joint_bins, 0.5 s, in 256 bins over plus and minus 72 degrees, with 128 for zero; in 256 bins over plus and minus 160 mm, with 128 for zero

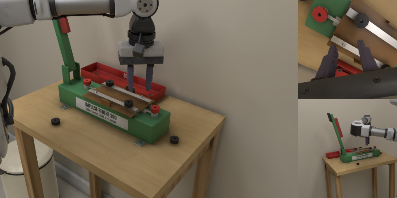R joints -53 98 85 108 81 93 89, 716 -10 122, 0 1 -100, -59 81 0, 36. Torso joints 589. Base. Camera 76 -327 487, 79 36 -49, 43 -90 5

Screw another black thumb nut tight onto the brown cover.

146 130 130 133 127 124 71 84 129 128 128 128
